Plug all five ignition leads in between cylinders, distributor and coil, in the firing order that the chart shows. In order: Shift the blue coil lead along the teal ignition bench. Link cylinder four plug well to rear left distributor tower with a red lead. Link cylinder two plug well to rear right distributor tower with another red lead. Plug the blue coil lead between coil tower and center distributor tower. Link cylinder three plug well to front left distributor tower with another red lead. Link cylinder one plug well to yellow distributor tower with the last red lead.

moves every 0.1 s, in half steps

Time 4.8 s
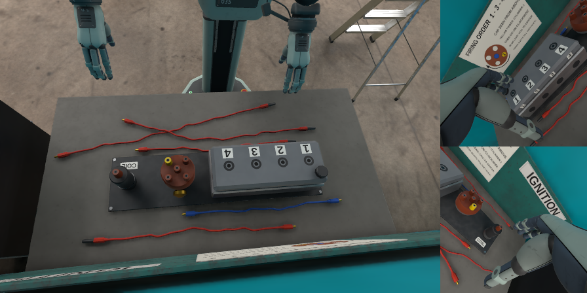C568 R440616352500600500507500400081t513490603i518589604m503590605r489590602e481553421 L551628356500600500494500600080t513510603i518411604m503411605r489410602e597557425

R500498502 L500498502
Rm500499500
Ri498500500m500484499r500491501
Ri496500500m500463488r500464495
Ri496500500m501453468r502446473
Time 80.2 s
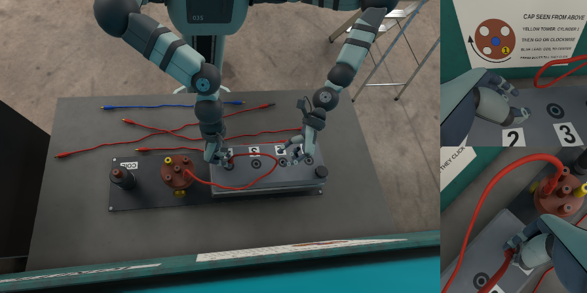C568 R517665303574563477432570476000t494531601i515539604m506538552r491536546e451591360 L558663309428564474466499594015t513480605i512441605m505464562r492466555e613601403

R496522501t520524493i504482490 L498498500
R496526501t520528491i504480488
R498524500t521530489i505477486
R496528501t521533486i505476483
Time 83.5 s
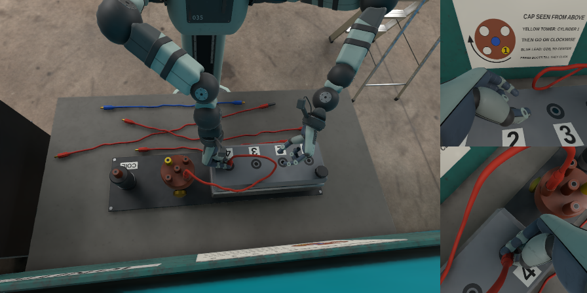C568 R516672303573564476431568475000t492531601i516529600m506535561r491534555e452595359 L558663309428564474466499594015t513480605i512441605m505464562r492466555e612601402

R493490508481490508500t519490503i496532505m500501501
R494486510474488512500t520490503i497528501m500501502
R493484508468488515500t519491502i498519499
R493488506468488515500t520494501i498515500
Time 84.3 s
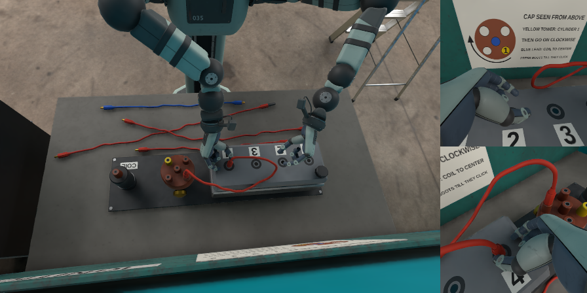C568 R514670306565568465429537441023t518516604i512566604m506537563r491534555e455588362 L558663309428564474466499594015t513480605i512441605m505464562r492466555e612601403

R503490503468486515500t507504500i500495501
R505492503468486515500t506504500i501492501
R507494503469486517500t504504500i501492500
R507496503470488515500t502503500i501495500
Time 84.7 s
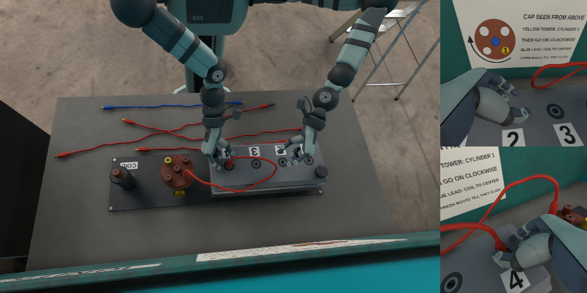C568 R515668306561566456433515428017t524519604i512560605m506537563r491534555e461587364 L558663309428564474466499594015t513480605i512441605m505464562r492466555e612601403

R505498503476490513500t494503501
R503498503484492510500t490501501
Rt490500500
hold
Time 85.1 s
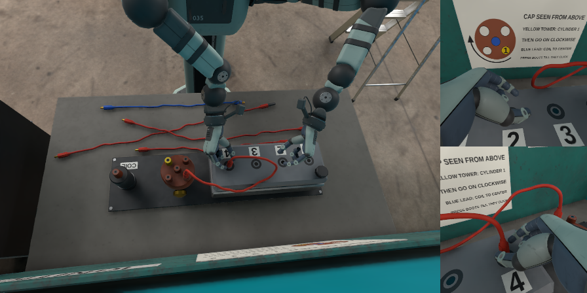C568 R516668306559564452436501423013t516522605i513558605m506537563r491534555e465588365 L558663309428564474466499594015t513480605i512441605m505464562r492466555e612601403

R498500502t497500500
hold
Rt499500500
hold
Rt500504500i500496500
R501498504t500505500i500495500
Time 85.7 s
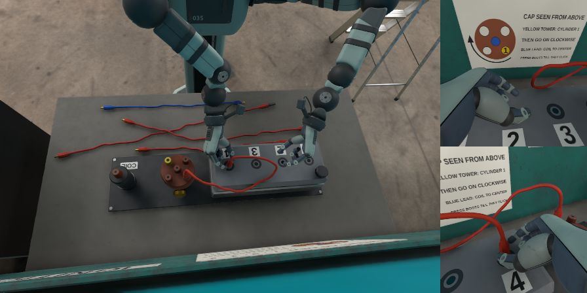C568 R516668306559565452436501423011t513523605i513556605m506537563r491534555e466588365 L558663309428564474466499594015t513480605i512441605m505464562r492466555e612601403

R503498503i500495500
Rt499505500i500495500
Rt500504500i501495500
Rt500501499i500498499
Rt501513496i502486495m500500498r500500499
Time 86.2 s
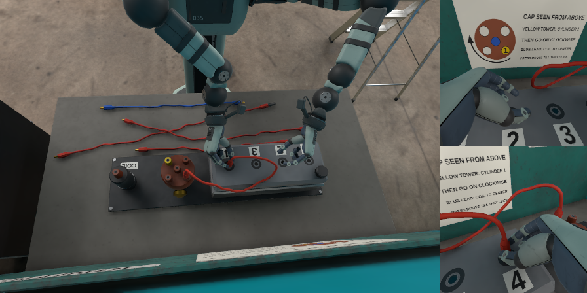C568 R517668306559565452436501423006t513527605i513552606m506537563r491534555e466588365 L558663309428564474466499594015t513480605i512441605m505464562r492466555e612601403

Rt503525489i505475488m500500497r500500498
Rt505532483i507468482
Rm500500497r500500498
Rt505531484m500500497r500500498
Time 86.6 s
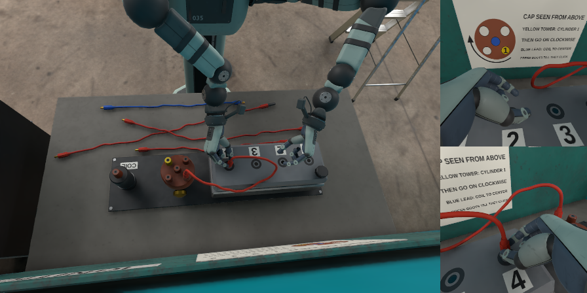C568 R517668306559565452436501423002t513530604i513550605m506537559r491534553e466588365 L558663309428564474466499594015t513480605i512441605m505464562r492466555e612601403

Rr500500498
Rm500500497r500500498
R500502500r500500498
R500504502
R500506502m500500498r500501498
R500506502
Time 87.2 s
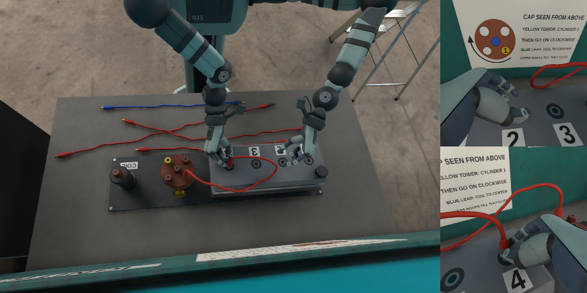C568 R517668306559564451436500423002t513529604i513550605m506537556r491534550e466588365 L558663309428564474466499594015t513480605i512441605m505464562r492466555e612601403

R500510502500500500500
R501516504m500501498r500501498
R501524506
R501530506
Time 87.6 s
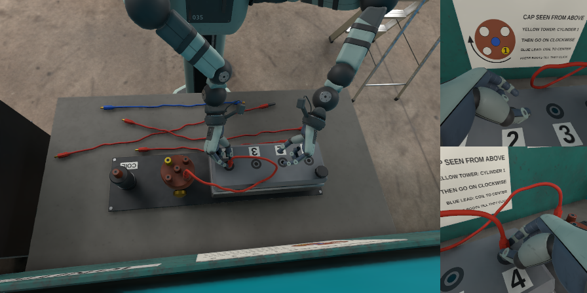C568 R517669306559563450436500423002t514530604i513550605m506538553r491535547e467589364 L558663310428564474466500594015t513480605i512441605m505464562r492466555e612601402

R503534505
R504534507
R504532507
hold
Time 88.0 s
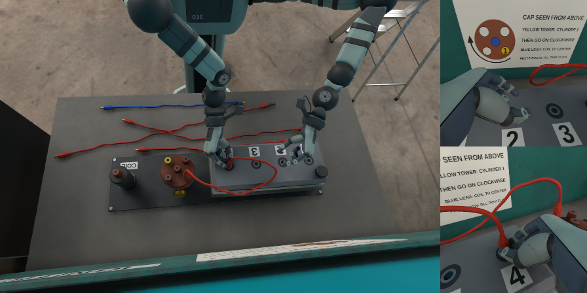C568 R516671306559563449436499423002t517529604i514549605m506538553r491535547e468591364 L558663310428564474466500594015t513480605i512441605m505464562r492466555e612601402

hold
hold
R502508502
R500488498
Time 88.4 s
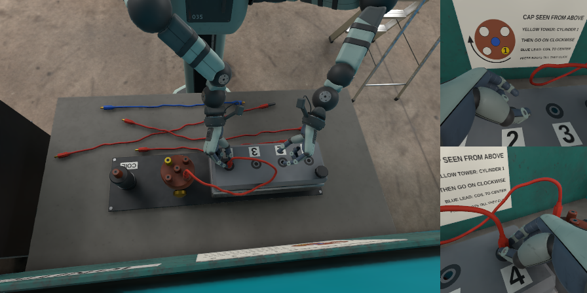C568 R516671306559563450436499423002t516529604i514549605m506538553r491535547e468591364 L558663310428564474466500594015t513480605i512441605m505464562r492466555e612601402

R500488498
R500492500
hold
hold
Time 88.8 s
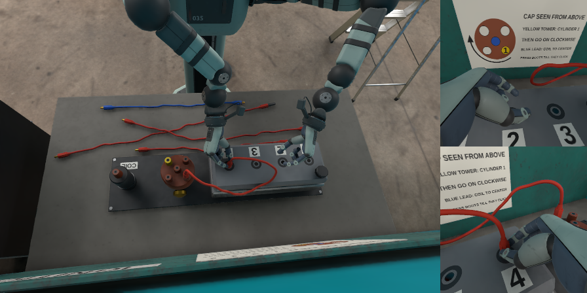C568 R516670306559565452436500423002t513529604i513549605m506538553r491535547e467589364 L558663309428564474466499594015t513480605i512441605m505464562r492466555e612601403

R500492502
R500490502t505531483r500501500
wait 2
Rt504524489i505476488
Rt501509497i501491497
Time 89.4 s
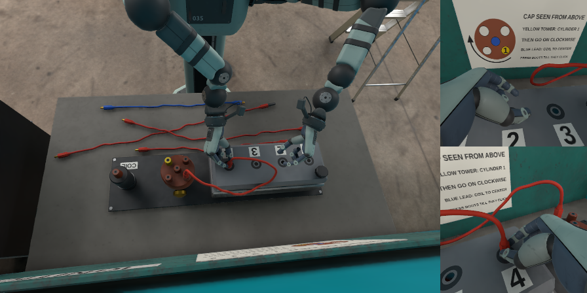C568 R516670306559565452436501423003t513529604i513550605m506538553r491536547e467589365 L558663309428564474466499594015t513480605i512441605m505464562r492466555e613601403

Rt500499500i500501500
hold
Rt501500500
Rt501500500i500499500
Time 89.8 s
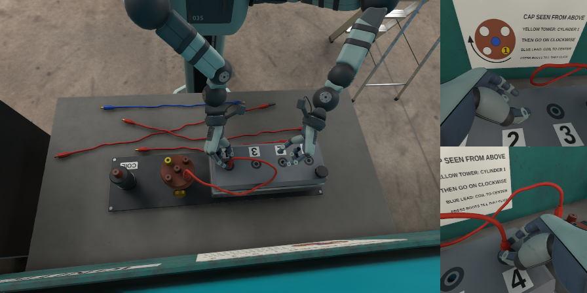C568 R517669306559564451436500423006t512527604i513553605m506538553r491536547e467588365 L558663309428564474466499594015t513480605i512441605m505464562r492466555e613601403

Rt501498500i500501500
Rt501492500i500506500m500499502r500499502
Rt501492500i500507499m500499503r500498505
R497500503t500495500i500505500m500499506r500498506
Rt500499500i500501500m500499506r500499505
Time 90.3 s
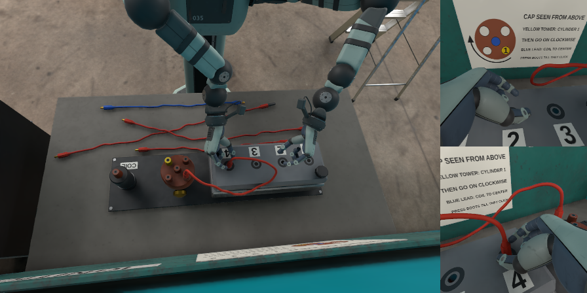C568 R517669306559564451436500423016t513520604i513559605m506537556r491534551e466588365 L558663309428564474466499594015t513480605i512441605m505464562r492466555e612601403

Rm499500505r500500504
Rm499500504
Rm500500502
hold
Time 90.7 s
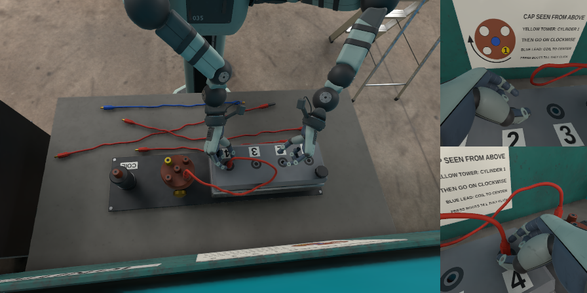C568 R517669306559564451436500423015t513520604i513559605m505536562r491534555e466588365 L558663309428564474466499594015t513480605i512441605m505464562r492466555e612601403

R495496503 L499494506501500496500
R492492508 L502488510502502491500
R481484516 L505476515504502483500
R470478523 L507470521505504474500
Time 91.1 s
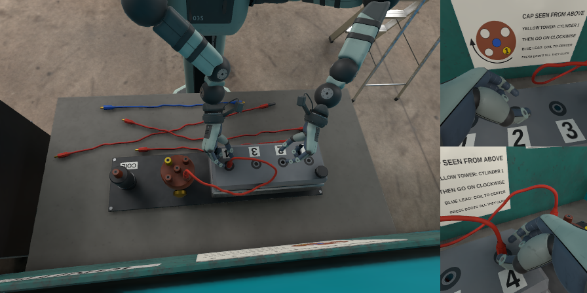C568 R514667308559564452436500423015t513520604i513559605m506536562r491534555e465587365 L559660311433571476467500594015t513480605i512441605m505464562r492466555e612598404

R455476526501498506500 L507466525506504470500
R442478527505496511500 L508466527508504470500
R433484521511494520500e444468508 L510464527507504468500
R427490512514494528500 L510464527507504468500
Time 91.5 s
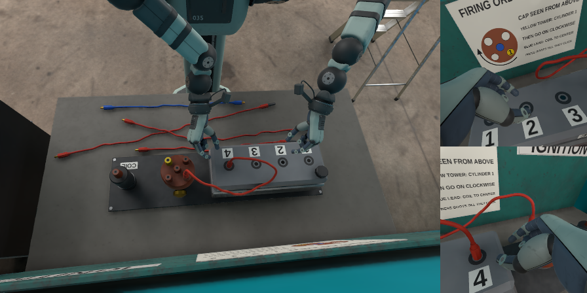C568 R502663312553573457439498421015t513520604i513559605m506536562r491534555e456580367 L562654317450585482470503595015t513480605i512441605m505464562r492466555e610589407

R424494506515492532500 L510464527507504468500
R423498504515492533500 L510466527507506468500
R425498504518490535500 L512466526507506468500
R425496504518492535500 L510466527507504468500
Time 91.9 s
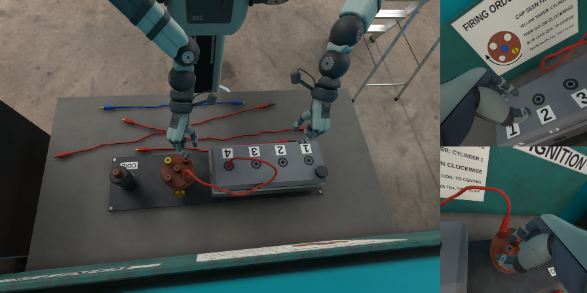C568 R486663313536588469445493417015t513520604i513559605m506536562r491534555e446574370 L565648322470595488474504597015t513480605i512441605m505464562r492466555e605579410

R423498504515492533500 L510466527507504468500
R423500504515492533500 L510472527507504468500
R426500506517490533500 L510490527508504470500
R424502506518492535500 L510512527507504468500e473480488
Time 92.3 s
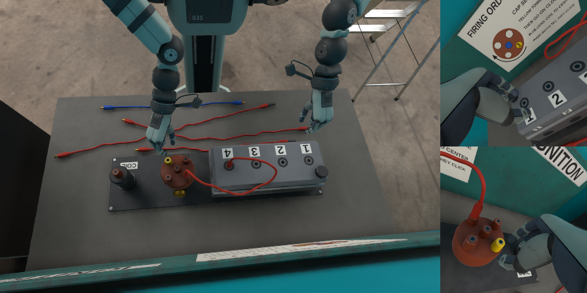C568 R470664315515597482452491413015t513520604i513559605m506536562r491534555e440570373 L569644327492599493478505597015t513480605i512441605m505464562r492466555e598570411

R423512513516492535500 L510538527507504468500
R424522519515492533500 L508560527507504468500
R424536527515492533500 L510572527507504468500
R423546533515492533500e499520484 L510574527507506468500
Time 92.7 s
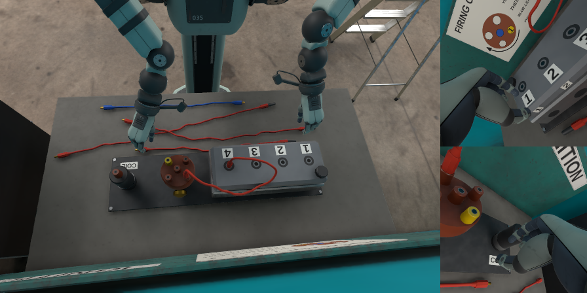C568 R453669319492599493460490409015t513520604i513559605m506536562r491534555e438570374 L572657333515599498482505598015t513480605i512441605m505464562r492466555e592569405

R422550537518490535500 L510576527506506470500
R422552537518492535500 L510576527505504468500
R422552537516492535500 L510576527507504468500
R424554537515492533500 L510574527507504468500
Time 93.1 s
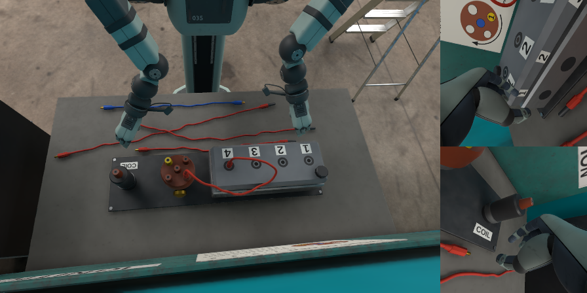C568 R436680327467594504468493406015t513520604i513559605m506536562r491534555e440576369 L575673338537593502486503599015t513480605i512441605m505464562r492466555e581572392

R424552537515492533500 L510576527507504468500
R425552539515492533500 L510576527505504468500
R427552539515492532500 L509572525506504470500e431574429
R432546535515492530500 L509566523506504472500
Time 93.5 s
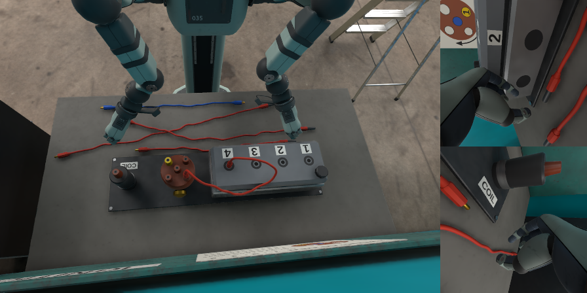C568 R420691334446584511475497403015t513520604i513559605m506536562r491534555e443585363 L577688343557582505490501599015t513480605i512441605m505464562r492466555e566584376

R448534526511494522500 L508550519504504479500
R467522517507496515500 L505534513503502485500
R484510512504498507500 L504514509
L501504506
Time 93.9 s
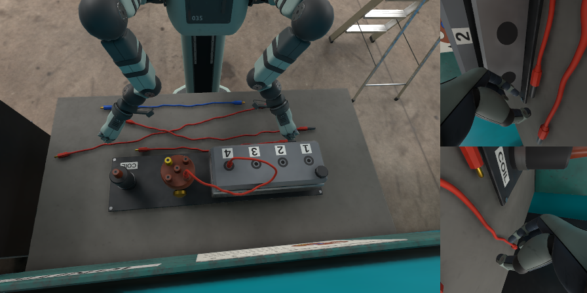C568 R413695337438577514478500403015t513520604i513559605m506536562r491534555e445592359 L579694345564577506491500600015t513480605i512441605m505464562r492466555e558594370

hold
hold
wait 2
R502498500
hold
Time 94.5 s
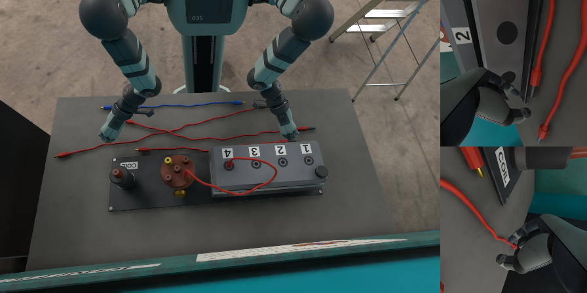C568 R414695337438577514477500403015t513520604i513559605m506536562r491534555e445592359 L579694345564577506491500600015t513480605i512441605m505464562r492466555e558594370

hold
hold
B497503500
B489513499
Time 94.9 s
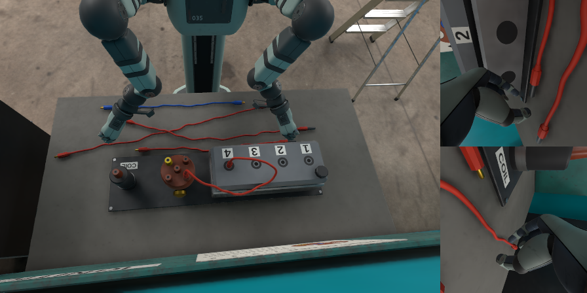C568 R414695338439578514477500403015t513520604i513559605m506536562r491534555e445592360 L579695345564577506491500600015t513480605i512441605m505464562r492466555e559594370

R503498503 B478525498
R508492508498500502500 B470534498
B469536498
R506496507 B474530498
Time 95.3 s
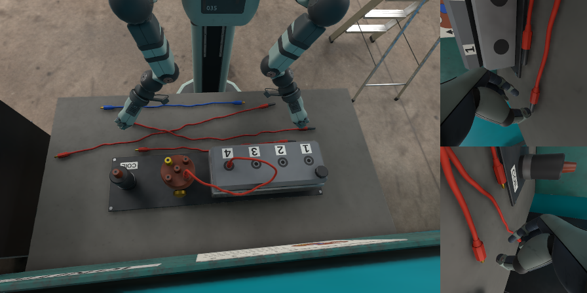C568 R427693352438577514477499403015t513520604i513559605m506536562r491534555e456592372 L592694359564577505491500600015t513480605i512441605m505464562r492466555e569594382

B484518498
hold
hold
hold
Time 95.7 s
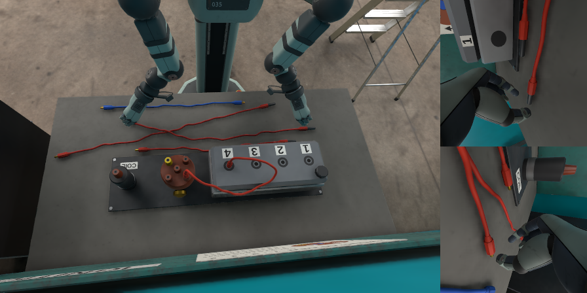C568 R428695354438577515476500403015t513520604i513559605m506536562r491534555e460593376 L592695360564577505492500600015t513480605i512441605m505464562r492466555e573594386

hold
hold
hold
hold
